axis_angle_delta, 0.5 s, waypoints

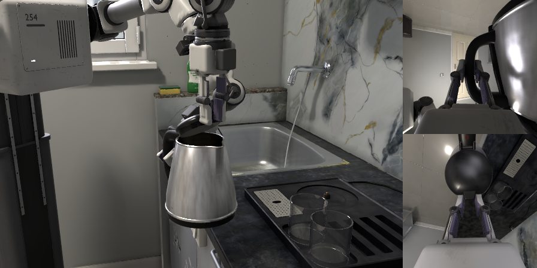R 698 -97 305, -2 4 -100, 33 94 4, 22. L 547 -42 178, -33 -75 -57, 91 -42 2, 20. Camera 1056 -725 470, -50 82 -27, 85 52 -1

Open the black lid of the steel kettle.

right position: -1.3 0.3 2.5; rotation: -0.43 -0.89 0.17 2.0; gripper: 1.3
left position: 0.1 0.1 0.1; rotation: -0.62 -0.74 0.26 1.1; gripper: 0.0
